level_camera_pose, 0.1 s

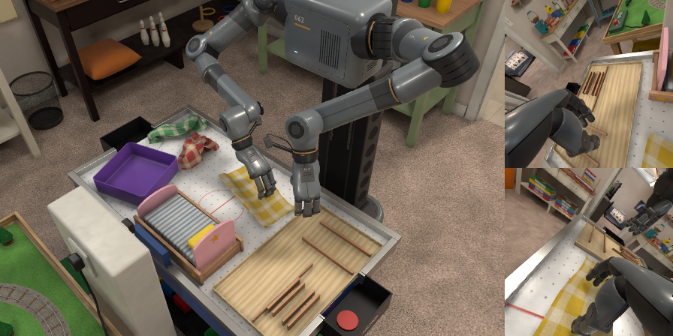R -17 1036 1014, 1 100 0, 58 0 -82, 72, tips 17 2 124, 28 91 125, 6 91 125, -17 91 121. L 86 920 820, -2 98 20, -12 -21 97, 24, tips 17 -26 124, 25 -67 125, 6 -67 125, -14 -68 121. Base. Camera 1070, -3 69 72, 100 4 0
R496759504501600500558500418072t500500500i500500500m500500500r500500500 L522730455498598520488479597024t500500500i500500500m500500500r500500500 B500500500

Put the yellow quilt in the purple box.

R496761504501600500558500418072t501500500r500501500 L522730455498598520488479597025
